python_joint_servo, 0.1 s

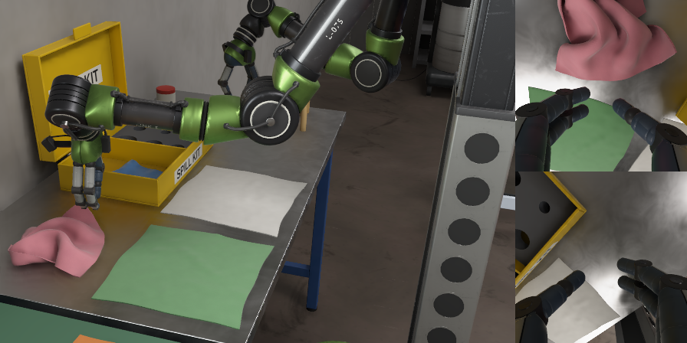R joints 16 1 112 37 -94 121, 485 -261 174, 0 0 -100, -62 -79 0, 37, tips 0 -27 145, 12 27 147, -12 27 146. L joints 18 25 73 41 -99 90, 606 321 127, 0 -1 -100, 21 -98 1, 26, tips 0 22 146, 12 -21 146, -12 -21 147. Torso joints 750. Base. Camera 19 1289 713, 23 -87 -43, -96 -27 4
right.servo_j([0.282, 0.012, 1.960, 0.644, -1.643, 2.112])
right.gripper.move(0.037)
right.move_thumb(0.000, -0.027, 0.145)
right.move_index(0.012, 0.027, 0.147)
right.move_middle(-0.012, 0.027, 0.146)
left.servo_j([0.312, 0.428, 1.272, 0.709, -1.733, 1.574])
left.gripper.move(0.026)
left.move_thumb(0.000, 0.022, 0.146)
left.move_index(0.012, -0.021, 0.146)
left.move_middle(-0.012, -0.021, 0.147)
torso.move(0.750)
base.move(0.000, 0.000, 0.000)

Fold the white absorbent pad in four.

right.servo_j([0.287, 0.016, 1.952, 0.649, -1.643, 2.108])
right.move_thumb(0.000, -0.027, 0.146)
right.move_index(0.012, 0.027, 0.146)
right.move_middle(-0.012, 0.027, 0.147)
left.servo_j([0.307, 0.430, 1.269, 0.705, -1.730, 1.577])
left.gripper.move(0.027)
left.move_thumb(0.000, 0.022, 0.145)
left.move_index(0.012, -0.022, 0.146)
left.move_middle(-0.012, -0.021, 0.146)
base.move(-0.001, 0.001, 0.002)
